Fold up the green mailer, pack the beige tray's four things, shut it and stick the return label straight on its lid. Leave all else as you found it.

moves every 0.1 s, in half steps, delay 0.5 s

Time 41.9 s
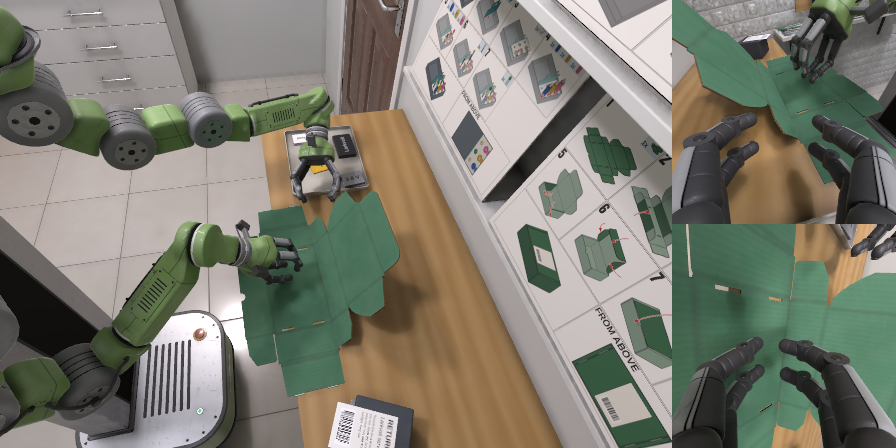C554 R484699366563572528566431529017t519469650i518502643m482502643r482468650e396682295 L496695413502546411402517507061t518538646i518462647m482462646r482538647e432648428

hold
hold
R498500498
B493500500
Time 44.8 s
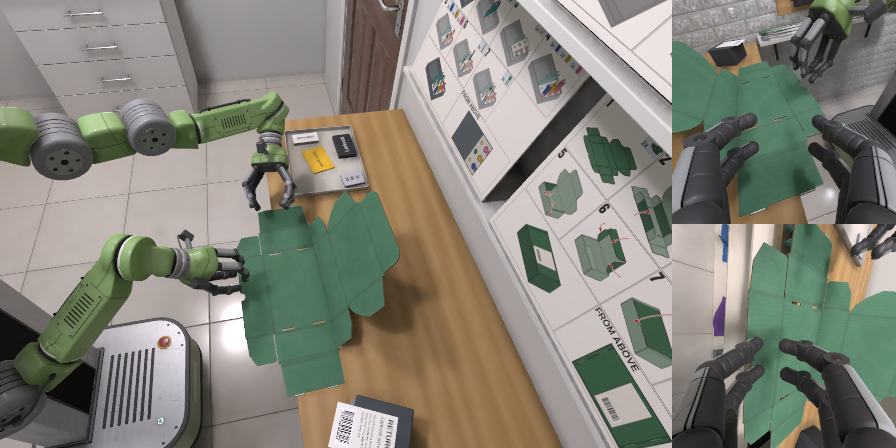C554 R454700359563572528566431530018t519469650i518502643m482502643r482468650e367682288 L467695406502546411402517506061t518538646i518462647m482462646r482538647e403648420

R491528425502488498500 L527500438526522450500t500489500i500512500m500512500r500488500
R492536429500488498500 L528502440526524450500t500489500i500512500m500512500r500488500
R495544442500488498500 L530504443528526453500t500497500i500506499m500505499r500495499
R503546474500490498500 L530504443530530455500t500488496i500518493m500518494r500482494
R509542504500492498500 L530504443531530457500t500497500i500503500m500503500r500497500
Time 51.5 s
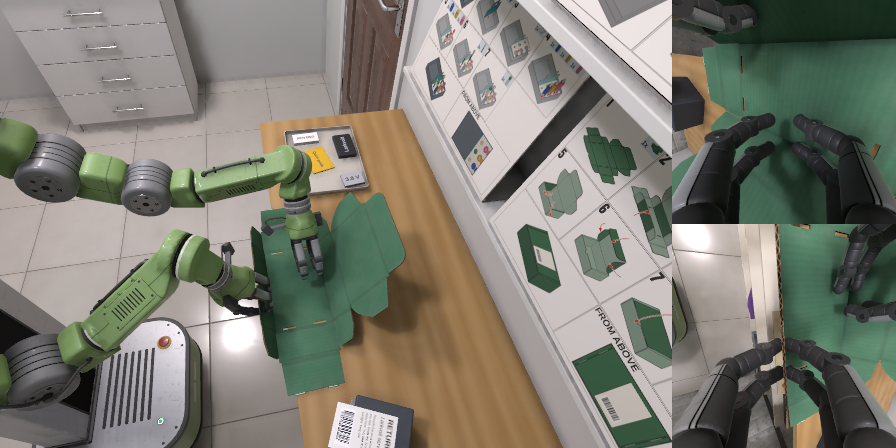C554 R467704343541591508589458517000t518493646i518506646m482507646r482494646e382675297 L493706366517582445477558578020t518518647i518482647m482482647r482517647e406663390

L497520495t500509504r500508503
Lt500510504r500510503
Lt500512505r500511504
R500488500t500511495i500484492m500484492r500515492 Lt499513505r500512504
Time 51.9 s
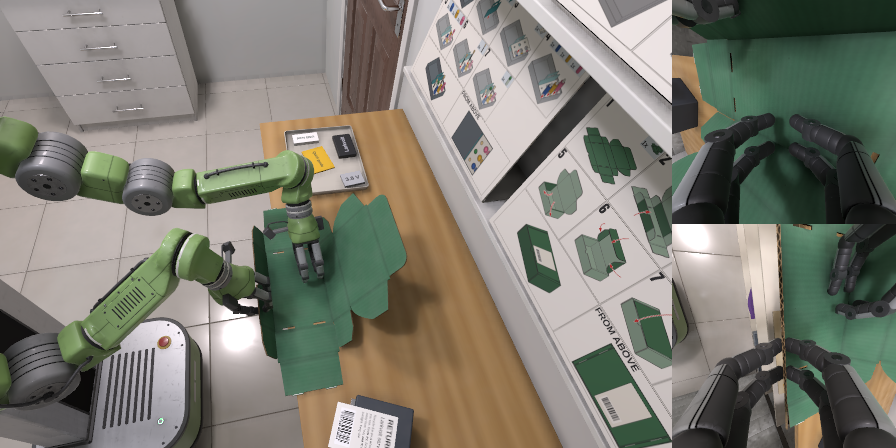C554 R467704343541591508590458516000t518494646i518506646m482507646r482494646e382675297 L493711366517582445477558578014t519512644i518482647m482482647r482512645e407663390

R500474498t500501500i500499500m500499500r500501500 Lt499515505r500514504
R504460489502500502500t500499500i500501500m500501500r500499500 Lt499516505r500515504
R513450476507498506500t500499500i500501500m500501500r500499500 Lt499518506r500515504
R522456460512496513500t500499499i500502499m500502499r500499499 Lt499518506r500516505
R530472443518494520500t500497500i500504500m500503500r500497500 Lt499519506r500516505
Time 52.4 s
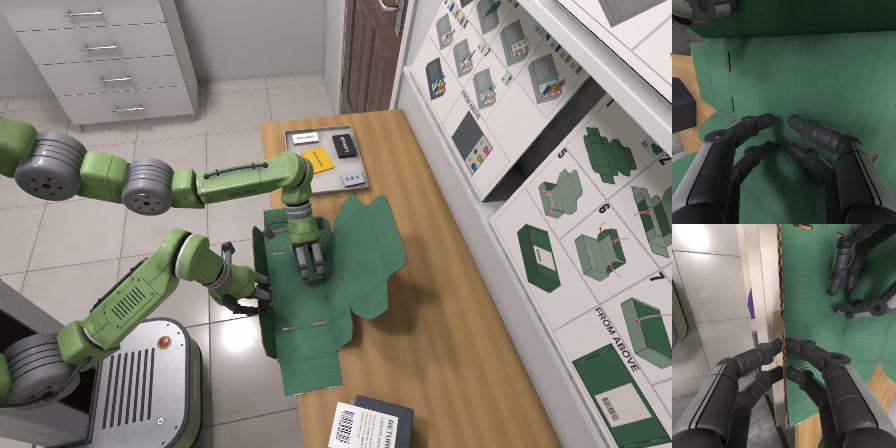C554 R467704343541591508589458516000t518494646i518506646m482507646r482494646e383675298 L494711366517582445477557579013t519511644i518482647m482482647r482512644e407663390

R538482434522494523500t500491500i500509500m500509500r500491500 Lt499519505r500516504
R541486431522494525500t500486500i500514500m500514500r500485500 Lt499519505r500516504
R541486431522494525500t500482500i500518500m500518500r500482500 Lt499520505r500517504
R543488431522494525500t500481500i500519500m500519500r500480500
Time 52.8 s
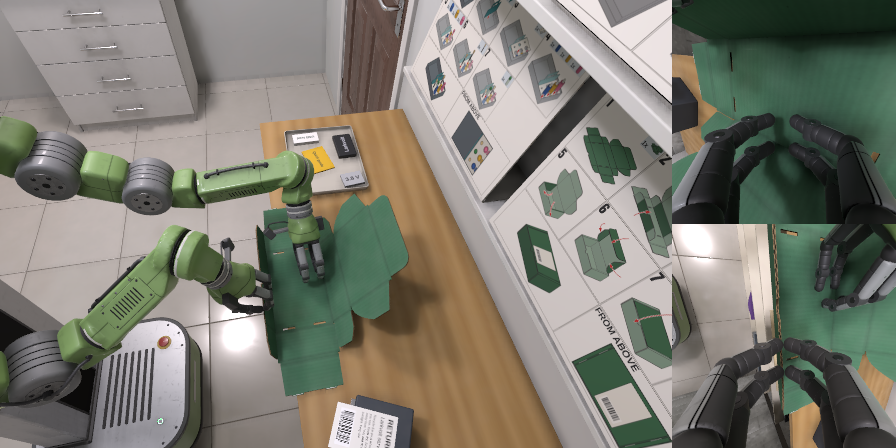C554 R469695340538592511590460516000t518492646i518508646m482508647r482492646e385672298 L494711366517582445477558578016t518514645i518482647m482482647r482514645e407663390

R548498436522494525500t500481500i500520500m500519500r500480500 Lt499520505r500517504
R556512446522494523500t500482500i500519500m500519500r500480500 Lt499521505r500518504
R560528457522494523500t500482500i500519500m500519500r500481500e584472468
R561540470522494525500t500482500i500519500m500520500r500481500e591474472 Le494512499
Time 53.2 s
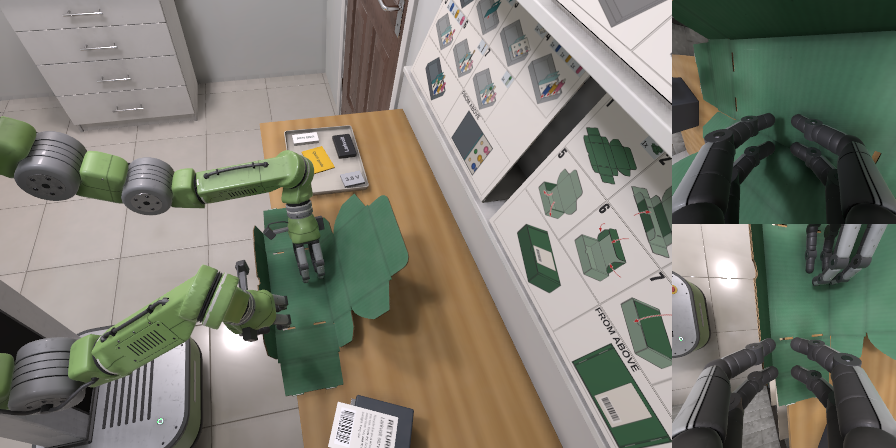C554 R476691326521594527595474515021t518481646i518518646m482518646r482482646e394666293 L494710366517582445477558578017t518515645i518482647m482482647r482516646e407662390

R552550484518496520500t500484500i500519500m500519500r500481500 Lr500518504
R538556495510498510500t500482500i500519500m500519500r500481500
R520560502504500503500t500484501i500519500m500518500r500481500 Lr500519504
R509556508500500500500t500481496i500518496m500518496r500482496
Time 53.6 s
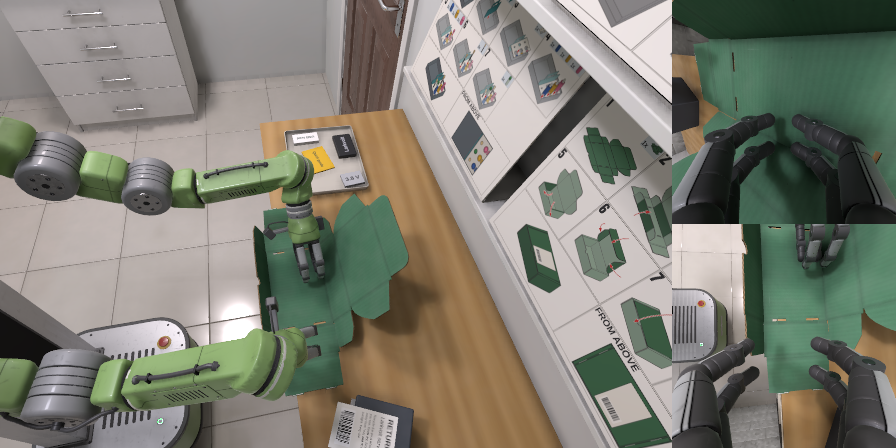C554 R484691315505591542598487516062t518460646i518538646m482538647r482462646e408657286 L494710365517582445477558578018t518516646i518482647m482482647r482516646e407662390

R502548509t500486494i500518493m500518493r500483493
R500536508t500485490i500518489m500518489r500483489 Lr500519503
R498526518t500482488i500519488m500520488r500481488 Lr500520503
R495518536t500481486i500519487m500519487r500480487
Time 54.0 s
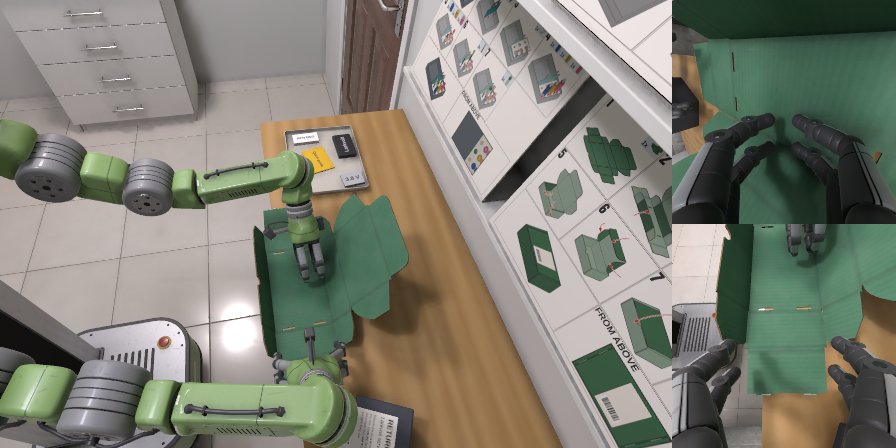C554 R495702310489584554598500520114t518435647i518564647m482564647r482435647e425653281 L494710365517582445477558579018t518516646i518482647m482482647r482517646e407663390

R492510537r500486491 Lt499520504
R496504522i500509494
Ri500505496
hold
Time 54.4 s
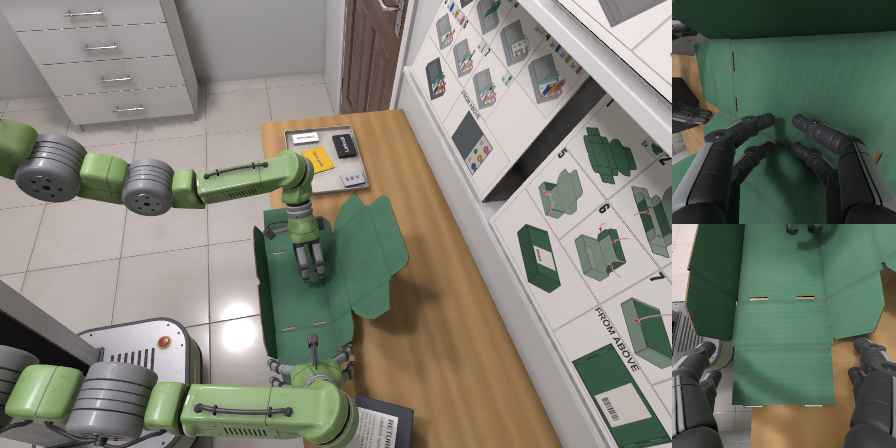C554 R496711312489584554598500520126t518416639i518586639m482586639r482415639e426656282 L494710365517582445477558579018t518516646i518482647m482482647r482517646e407663390

Ri500501499
Lr500519504
Lt499519505
R503502505 Lt499518505
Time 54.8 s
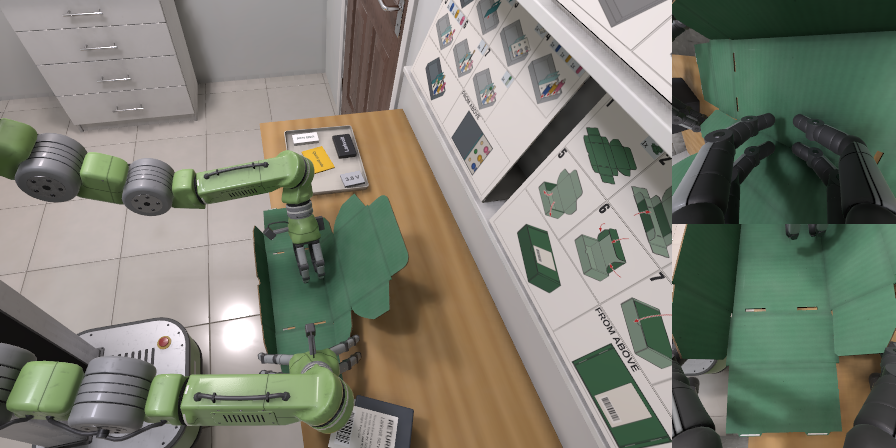C554 R495713317489584554598500519126t518400628i518601629m482600630r482398629e425658284 L494710365517582445477558578019t518517646i518482647m482482647r482518646e407663390

Ri500501500
Ri500499500 Lr500520504
hold
Ri500497502
hold
R499502504t500501501i500499500m500499501r500501501 Lt499517504
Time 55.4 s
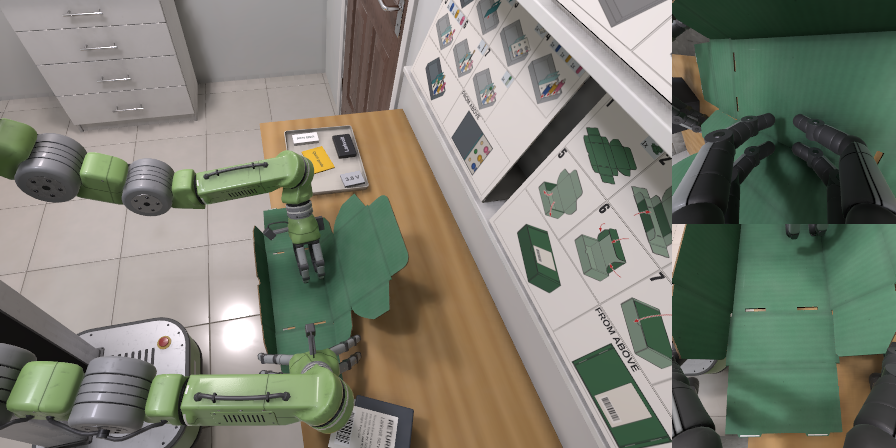C554 R495713317489584554598500519126t518399627i518604627m482600630r482398629e425658284 L494710365517582445477558578019t518517646i518482647m482482647r482518646e407663390

R499498506t500507505i500499500m500492504r500508504
R498492508t500512510m500487509r500513509 Lr500520505
R498490512t500511509i500502499m500487508r500513508
R497488514t500499499m500488508r500512508
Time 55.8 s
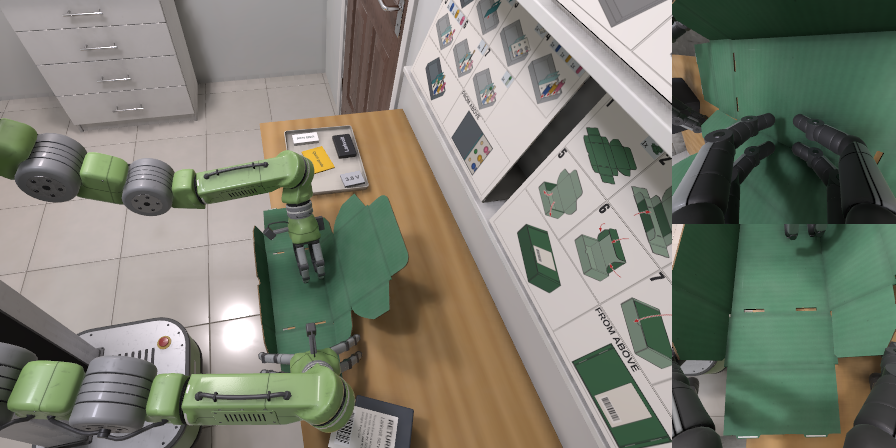C554 R495713317489584554598500519126t518399627i518601629m482600630r482398629e425658284 L494710365517582445478558578019t518517646i518482647m482482647r482518646e407663390

R500488512m500489507r500510506 Lt499516504
R500488510m500488508r500512508
R501490506m500489506r500511507
R501492504m500488504r500511505
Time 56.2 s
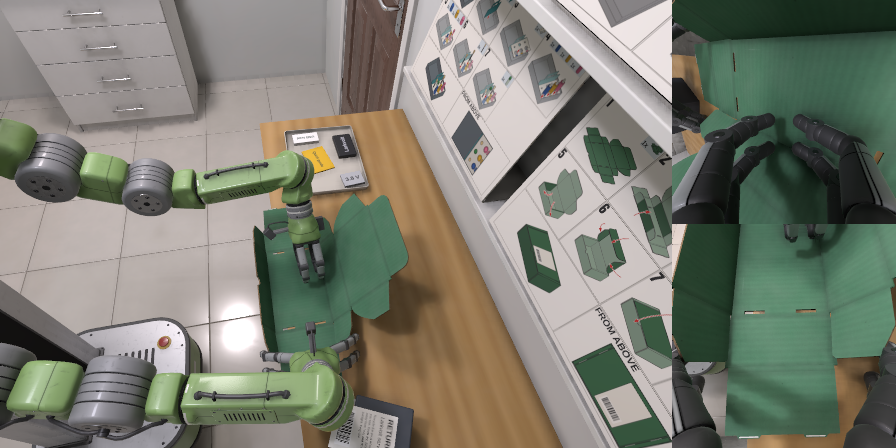C554 R495712318490584554598500519126t518405632i518599631m482594634r482405633e425658285 L494710365517582445478558579019t518517646i518482647m482482647r482518646e407663390

R501496506m500487501r500513502
R498498508t500501501i500498501m500494501r500504501 Lr500521504
R498500512t500511506i500485510m500482505r500518505 Lt499515504
R499500516t500520511i500471517m500465506r500535507
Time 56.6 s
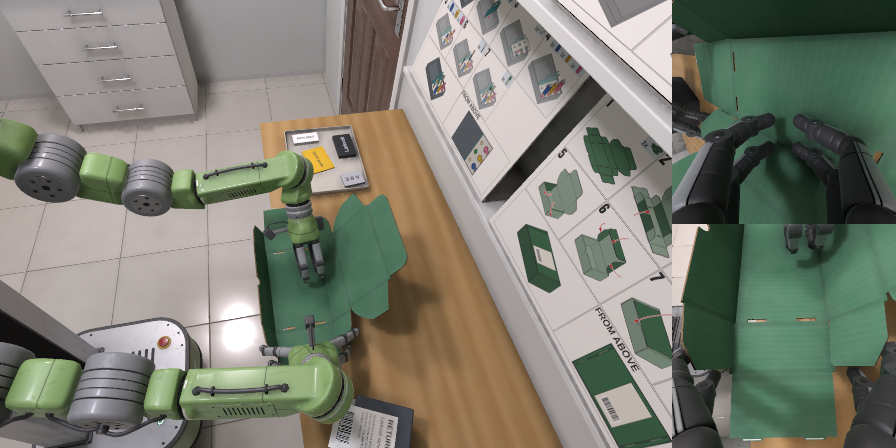C554 R495709320489584554598500519126t518404631i518603628m482580643r482418642e424657286 L494710365518582445477558578019t518517646i518482647m482482647r482517647e407663390

R496502528t500525511i500462519m500453503r500548504
R492504539t500520508i500466515m500463500r500539501
R490504549t500523508i500463506m500471491r500532492
R490504557t501536507i500450503m500471481r500531483 Lr500521504
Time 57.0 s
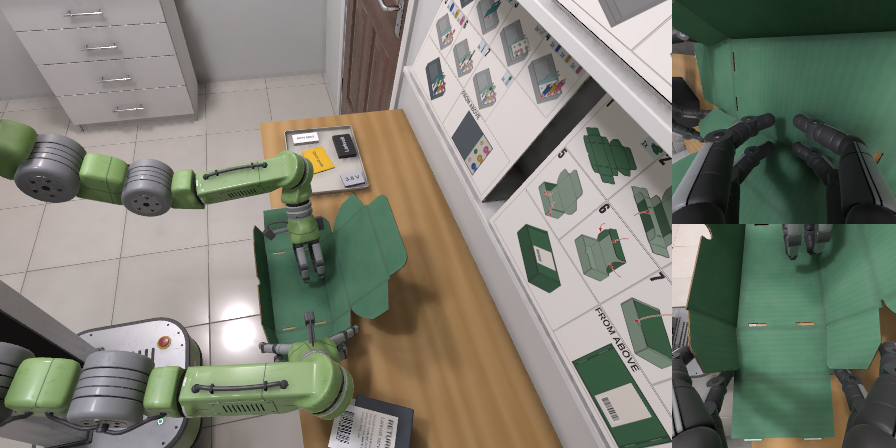C554 R494708321489584554598500520126t518404631i518601629m482568646r482430646e424656286 L494710365518582445477558578019t518517646i518482647m482482647r482518647e407663390

R491506565t501529505i500463503m500488489r500514489
R490508571t501513501i500483503m500509500r500492499 Lt499511504
R491510565t501493499i500497501m500522507r500479505 Lr500515503
R496510550t500487499i500503500m500523506r500477505 Lt499509503
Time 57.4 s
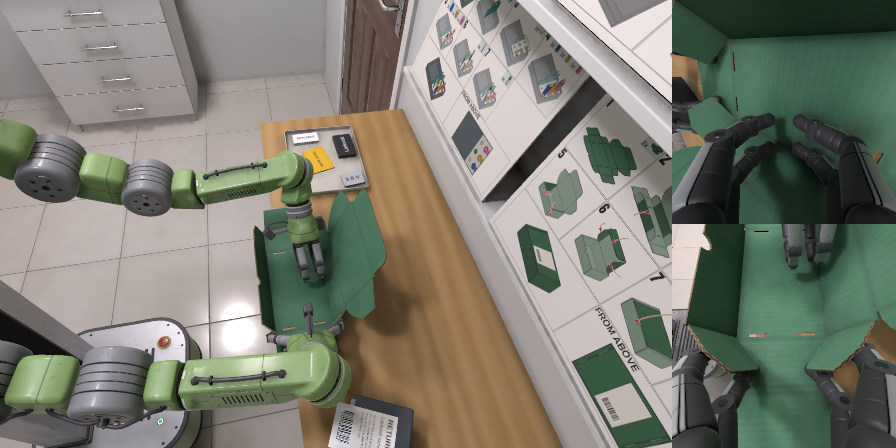C554 R493708325489584553598500519126t518427642i518571647m482527652r482467652e424657288 L494710365518582445477558579019t518517646i518482647m482482647r482518647e407663390

R493508535t500487499i500505500m500518503r500482503 Lt500508503r500512503
R483506525t500489499i500505500m500512502r500487502
R476504518t500494499i500495500m500529503r500473503 Lt500507503r500510504
R474500515i500492500m500527502r500475501 Lt500507503r500510504
